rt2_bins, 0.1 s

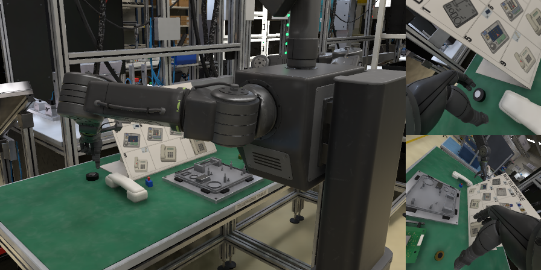R 480 -324 172, -1 0 -100, 50 87 -1, 81, tips 13 -10 103, 18 89 104, 3 90 105, -11 90 102, -24 88 86. L 658 158 78, -1 1 -100, -89 46 1, 60, tips 13 -3 105, 19 -76 106, 5 -76 106, -8 -34 56, -17 -33 50. Base. Camera -361 742 506, 66 -69 -29, -72 -69 0

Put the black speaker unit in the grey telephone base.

0 128 128 128 128 128 128 0 128 128 128 128 128 128 128 128 128 128 128 128 128 128 128 135 128 125 128 128 126 66 128 128 128 128 128 128 128 128 128 128 128 128 128 128 128 128 128 128
